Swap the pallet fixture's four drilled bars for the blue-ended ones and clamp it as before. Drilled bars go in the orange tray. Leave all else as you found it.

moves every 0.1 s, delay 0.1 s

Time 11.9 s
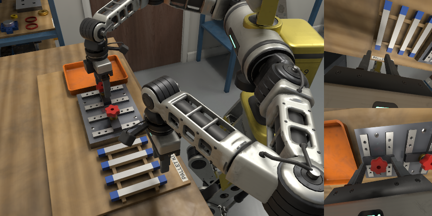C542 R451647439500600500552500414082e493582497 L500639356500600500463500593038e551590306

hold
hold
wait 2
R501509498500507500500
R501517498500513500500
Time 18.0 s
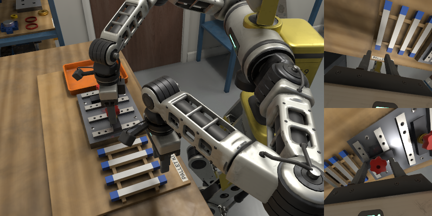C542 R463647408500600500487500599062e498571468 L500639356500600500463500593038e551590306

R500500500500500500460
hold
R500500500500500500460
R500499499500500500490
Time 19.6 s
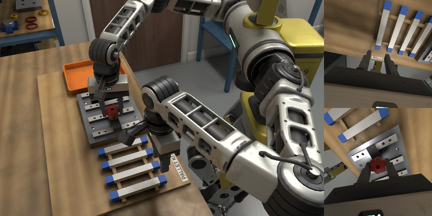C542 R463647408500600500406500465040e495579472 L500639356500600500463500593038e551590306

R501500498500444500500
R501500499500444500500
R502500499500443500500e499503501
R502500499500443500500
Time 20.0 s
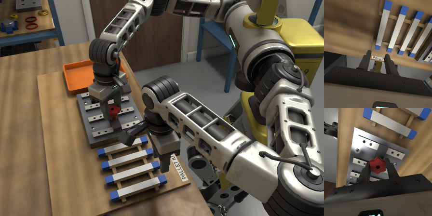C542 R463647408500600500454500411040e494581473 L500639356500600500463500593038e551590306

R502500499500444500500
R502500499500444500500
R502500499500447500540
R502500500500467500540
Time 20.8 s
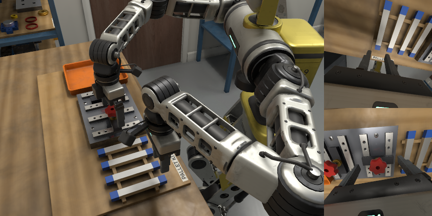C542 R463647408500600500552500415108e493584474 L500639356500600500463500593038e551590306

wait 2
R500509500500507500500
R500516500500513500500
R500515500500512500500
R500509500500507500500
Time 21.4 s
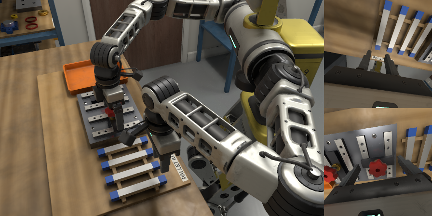C542 R463650408500600500544500410108e493586473 L500639356500600500463500593038e551590306

hold
hold
R499500500500500500460
R500500500500500500460
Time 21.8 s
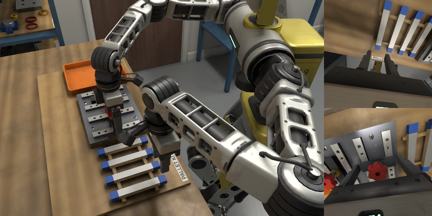C542 R463653408500600500538500408108e493587473 L500639356500600500463500593038e551590306

R500500499500500500460
R500500500500500500490
R500500500500504500490
R500500500500523500490
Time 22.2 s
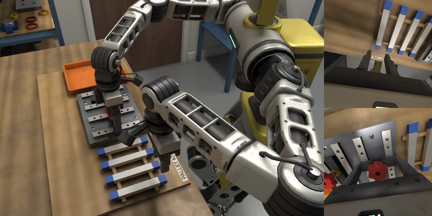C542 R463653408500600500538500408096e493587473 L500639356500600500463500593038e551590306

R500500500500542500500e501494497
R500500499500551500500
R500500500500553500500
R500500500500554500500
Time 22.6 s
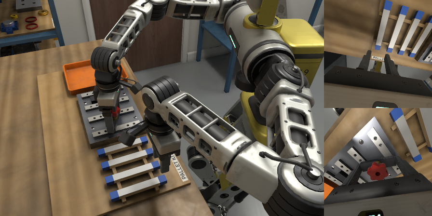C542 R463653408500600500486500401096e494585473 L500639356500600500463500593038e551590306

R500500500500553500500
R500500500500548500500
R500501500500541500500
R500504500500527500500
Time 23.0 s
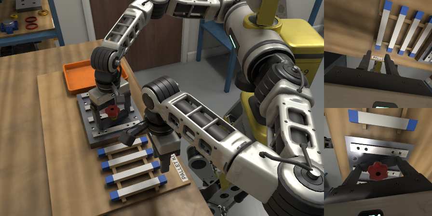C542 R463653408500600500421500439096e494583472 L500639356500600500463500593038e551590306

R500505500500513500500
R500504500
R500502500500501500510
hold
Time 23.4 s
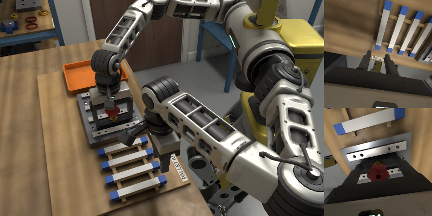C542 R463655408500600500408500462096e494584471 L500639356500600500463500593038e551590306

hold
hold
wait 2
R500488500e502491501
R500474500500502500500e503484501
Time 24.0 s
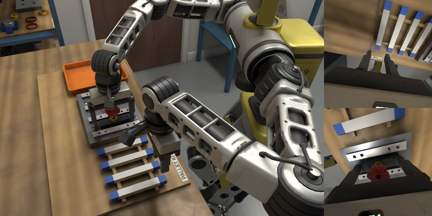C542 R463653408500600500408500462106e494583471 L500639356500600500463500593038e551590306

R500465500500515500500e505479502
R501464500500529500460
R506475499500539500460
R513489498500544500460
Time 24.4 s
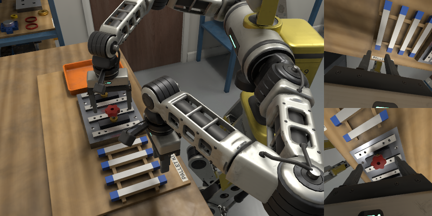C542 R464640408500600500400500491076e496576472 L500639356500600500463500593038e551590306

R520498497500546500466
R523501497500546500500
R525502497500546500500e508482500 L500504500
R525503497500546500500e509481498 L501508500
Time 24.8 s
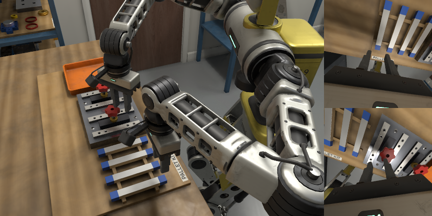C542 R473639407500600500417500556031e498569473 L500639356500600500463500593038e551590306

R521505497500541500500e508485497 L502511499
R516508498499534500500 L502514500
R509515499500520499500 L502516500
R503521499 L502515500
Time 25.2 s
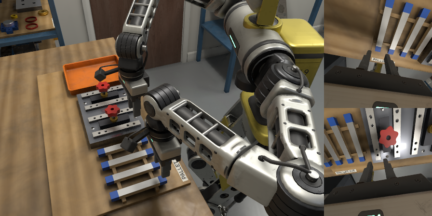C542 R481642406499600500460500592031e501563471 L501645356500600500463500593038e552591305

R500520500500501500500 L501511500
R500513500 L501507500500499500500
R500506500 L501503500
L500501500
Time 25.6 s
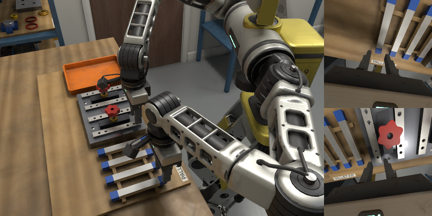C542 R481649406500600500462500593031e500566470 L502649356500600500462500593038e552593305

R499500500
hold
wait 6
R500509500 L499514500
R500516500 L497525501500501500500
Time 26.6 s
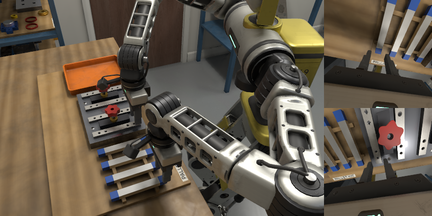C542 R481649406500600500462500593031e500566470 L501649356500600500462500593038e552593305

R500515500 L498522501
R500509500 L499512500
R500504500
R500502500
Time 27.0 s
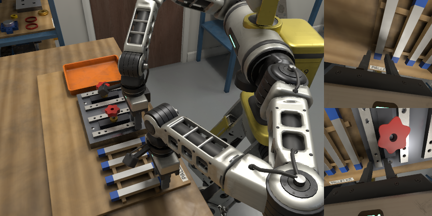C542 R481655406500600500462500593031e499569469 L501658356500600500463500593038e551594305

L500500500
R500500500500500500469 L500500500500500500462
hold
hold
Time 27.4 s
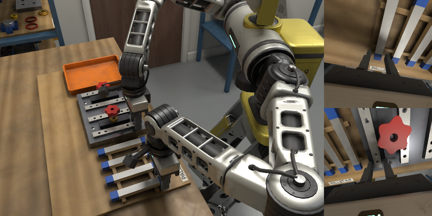C542 R481656406500600500462500593019e499569469 L501658356500600500463500593024e551594305

hold
R501498499 L500498500
R501487499 L500489500
R501473498 L499479501
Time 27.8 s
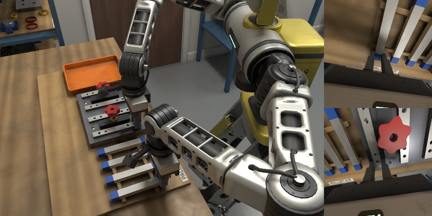C542 R481655406500600501462499593019e499569469 L501657356500600500463500593019e551594305

R501459498 L497476508501500500500
R500454500 L494478517501500501500e486488505
R496467510 L490485526501500502500
R491484521 L486492533
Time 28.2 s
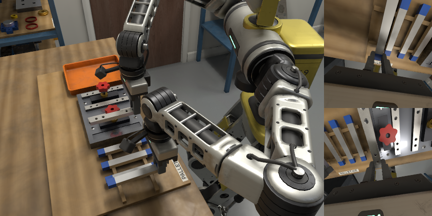C542 R481638406500600500462500593019e502562471 L499648361499600501463499593019e548591306

R486495534e498492528 L485497536501500501500
R482499542e498493535 L485499537502500502500
R482500545e498497537 L485500537
R482500546e500499537 L486500536502500502500
